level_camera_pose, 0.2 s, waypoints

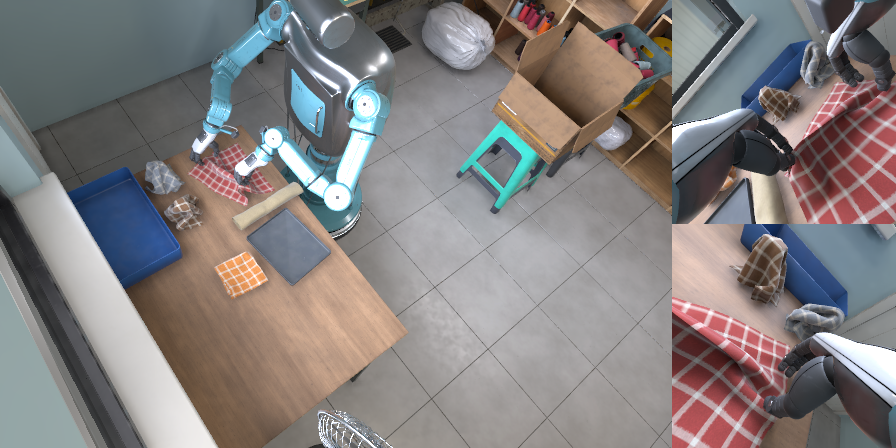R -278 1476 1065, 13 99 9, -80 15 -58, 43, tips 15 19 124, 21 76 125, 4 77 125. L -131 1430 945, -5 100 -4, 81 7 58, 0, tips 16 -47 123, 20 -60 124, 4 -43 121. Base. Camera 1505, 12 87 48, 99 -13 0
R431869516513599509420515442043t500500500i500500500m500500500 L467857486495600496581507558000t500500500i500500500m500500500 B500500500

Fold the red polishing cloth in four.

R432869518509599506420511441042t499499500i500499500m500499500 L467858486t502478489i500514495m500501499
